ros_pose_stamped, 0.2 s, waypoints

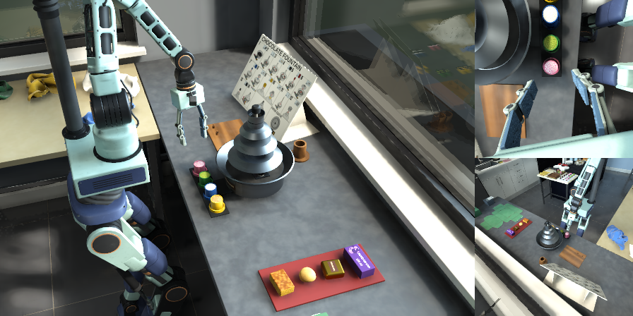R 295 82 926, 3 -14 -99, -97 -24 0, 70. Base. Camera -76 -1336 1971, 28 74 -62, 94 -35 0
pose: {position: {x: 0.2948, y: 0.0818, z: 0.9263}, orientation: {x: 0.785, y: -0.615, z: 0.057, w: 0.046}}
gripper: {position: 0.0699}
base: {forward: 0.0000, left: 0.0000, turn_left: 0.000}

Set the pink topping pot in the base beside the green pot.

finished: true
